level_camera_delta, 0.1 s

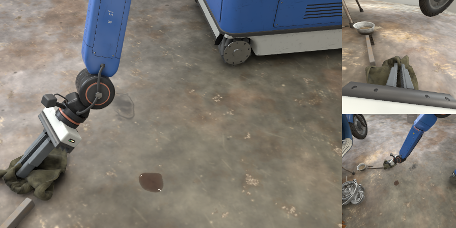R -368 684 545, -67 59 -44, -55 0 84, 11. Camera 709, 0 67 74, 100 0 0

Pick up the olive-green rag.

R500503501501500500494
